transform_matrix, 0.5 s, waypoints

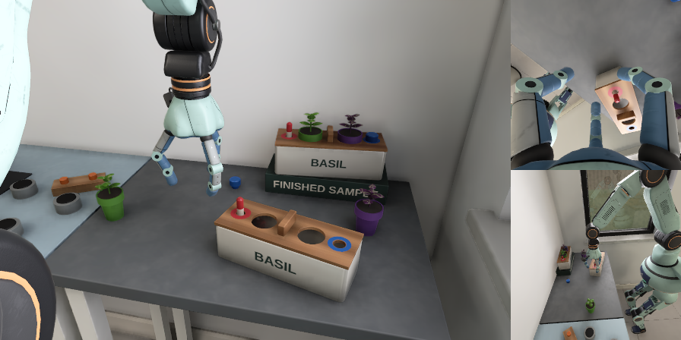R 431 25 942, 0 2 -100, 32 -95 -2, 72, tips 0 -45 146, 38 22 147, -38 22 146. Base. Camera -95 -202 1261, 86 20 -48, 23 -97 -1
matrix: 0.949 0.316 0.003 0.431 0.316 -0.948 0.018 0.025 0.009 -0.016 -1.000 0.942; gripper: 0.072; thumb: 0.000 -0.045 0.146; index: 0.038 0.022 0.147; middle: -0.038 0.022 0.146
base: 0.000 0.000 0.000

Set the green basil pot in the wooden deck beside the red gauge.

matrix: 0.612 0.791 0.002 0.459 0.791 -0.612 0.005 0.195 0.005 -0.001 -1.000 0.941; gripper: 0.073; middle: -0.038 0.022 0.147
